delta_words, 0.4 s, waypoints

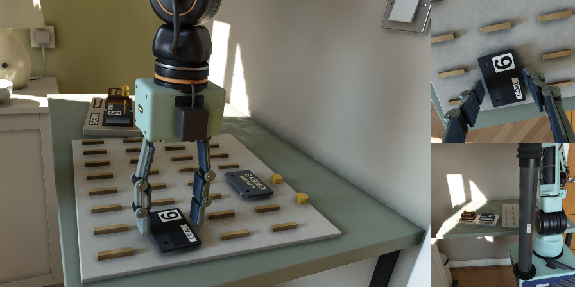R -31 276 418, 0 100 0, 90 0 45, 64. Base. Camera 319, 4 37 93, 99 -11 0

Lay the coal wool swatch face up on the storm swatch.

R down 6 tipaway 0 close 15
